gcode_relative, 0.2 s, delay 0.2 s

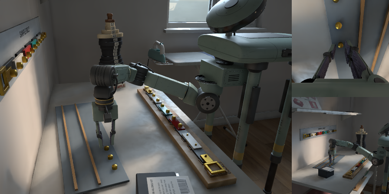R 735 188 46, 0 0 -100, 100 0 0, 27. Base. Camera 809 947 514, -26 -89 -37, -96 27 2

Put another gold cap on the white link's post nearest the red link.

G91 G1 X-0.4 Y-0.3 Z-2.9
